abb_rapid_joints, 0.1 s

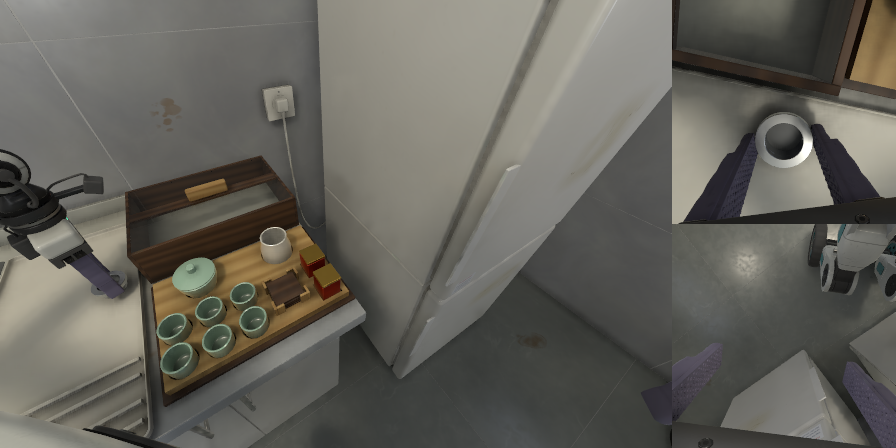R joints 6 110 19 135 121 -93 48, 270 -320 1000, 0 0 -100, 0 100 0, 128. L joints 69 98 -77 105 -90 82 -17, 328 534 833, 0 0 -100, -41 -91 0, 58. Torso joints 299. Base. Camera 150 19 1272, 70 17 -69, 23 -97 0
T_ROB_R: MoveAbsJ [5.9,109.5,18.9,135.1,121.2,-92.7,48.3], vmax, fine, tool0;
T_ROB_R: g_MoveTo 128.0;
T_ROB_L: MoveAbsJ [69.3,97.7,-77.5,104.9,-89.7,81.6,-16.9], vmax, fine, tool0;
T_ROB_L: g_MoveTo 57.9;
Set_torso [298.8];
Set_base [0.0,0.0,0.0];

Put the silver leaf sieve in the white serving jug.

T_ROB_R: MoveAbsJ [6.0,109.5,18.8,135.1,121.2,-92.7,48.3], vmax, fine, tool0;
T_ROB_L: MoveAbsJ [70.5,98.2,-74.9,105.2,-88.7,85.2,-17.0], vmax, fine, tool0;
T_ROB_L: g_MoveTo 47.9;
Set_base [0.0,-0.1,0.0];
